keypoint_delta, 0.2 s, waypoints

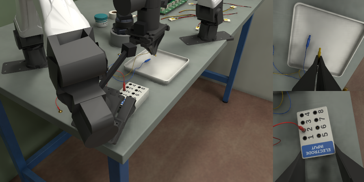R -31 375 452, 28 84 47, 87 -1 -49, 60. L 54 341 653, -1 100 0, 86 0 -50, 5. Camera 1245, 1 60 80, 100 -1 0

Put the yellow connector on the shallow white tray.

R500500500509500495491500505 L497517496510498527518498522
